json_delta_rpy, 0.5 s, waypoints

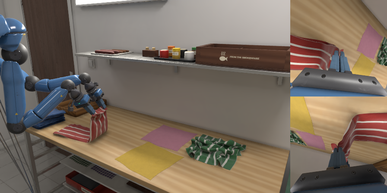R 399 -369 211, 53 -21 -82, -15 93 -34, 3. L 526 -338 198, 37 -25 -89, 17 -93 33, 6. Base. Camera -545 -1356 724, 80 52 -30, 54 -84 -2

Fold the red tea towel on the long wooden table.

{"right": {"position": {"x": -1.4, "y": 10.6, "z": -14.0}, "rotation": {"roll": -0.4, "pitch": 0.0, "yaw": -0.5}, "grip": 0.01}, "left": {"position": {"x": -0.3, "y": 8.0, "z": -8.6}, "rotation": {"roll": -0.3, "pitch": 0.9, "yaw": -0.8}, "grip": 0.05}}
